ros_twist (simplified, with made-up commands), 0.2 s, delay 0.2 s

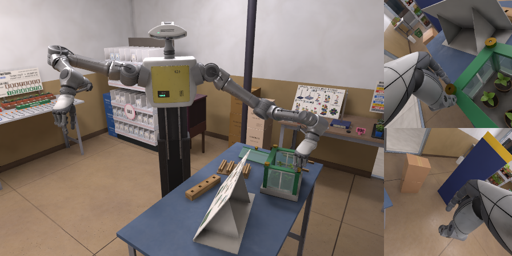R 520 -452 441, 0 0 -100, 98 -21 0, 21, tips 14 24 134, 17 77 136, 7 47 80, -11 43 71. L 554 607 187, -2 1 -100, -63 78 2, 17, tips 15 -29 134, 16 -75 136, 7 -49 68, -11 -47 60. Base. Camera 1614 0 851, -93 7 -37, 9 100 -2

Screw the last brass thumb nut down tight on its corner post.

right_twist: {linear: {x: 0.000, y: 0.000, z: 0.000}, angular: {x: 0.00, y: 0.00, z: 0.00}}
right_gripper: {position: 0.021}
right_thumb: {thumb_x: 0.000, thumb_y: 0.000, thumb_z: 0.000}
right_index: {index_x: 0.000, index_y: 0.000, index_z: 0.000}
right_middle: {middle_x: 0.000, middle_y: 0.000, middle_z: 0.000}
right_ring: {ring_x: 0.000, ring_y: 0.000, ring_z: 0.000}
left_twist: {linear: {x: 0.002, y: -0.001, z: 0.002}, angular: {x: 0.01, y: -0.02, z: 1.83}}
left_gripper: {position: 0.017}
left_thumb: {thumb_x: 0.000, thumb_y: 0.000, thumb_z: 0.000}
left_index: {index_x: 0.000, index_y: 0.000, index_z: 0.000}
left_middle: {middle_x: -0.002, middle_y: -0.004, middle_z: 0.010}
left_ring: {ring_x: 0.000, ring_y: 0.002, ring_z: 0.016}
cmd_vel: {linear: {x: 0.000, y: 0.000}, angular: {z: 0.00}}
